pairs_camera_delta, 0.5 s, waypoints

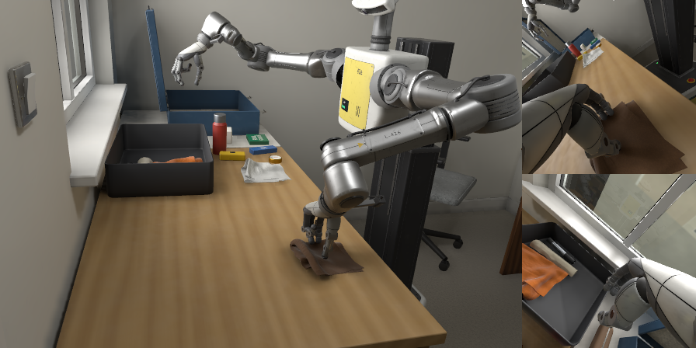R -270 -348 1602, -5 93 37, -94 8 -33, 39, tips 14 23 134, 26 78 135, 7 78 135, -11 43 71. L 144 172 1028, -5 93 38, 29 37 -88, 49, tips 13 -18 134, 26 -83 136, 6 -83 136, -11 -43 71. Base. Camera 551, 5 -93 -36

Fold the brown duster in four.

R: position x=+0 y=+0 z=+0 rotation rx=-0.4 ry=+0.7 rz=+0.3 grip=-1 thumb thumb_x=+0 thumb_y=+0 thumb_z=+0 index index_x=+0 index_y=+0 index_z=+0 middle middle_x=+0 middle_y=+0 middle_z=+0 ring ring_x=+0 ring_y=+0 ring_z=-1 | L: position x=+0 y=+4 z=+1 grip=+1 thumb thumb_x=+0 thumb_y=-1 thumb_z=+0 index index_x=+0 index_y=+0 index_z=+0 middle middle_x=+1 middle_y=+0 middle_z=-1 ring ring_x=+0 ring_y=+0 ring_z=+0 | base forward=+0 left=+0 turn_left=+0.0
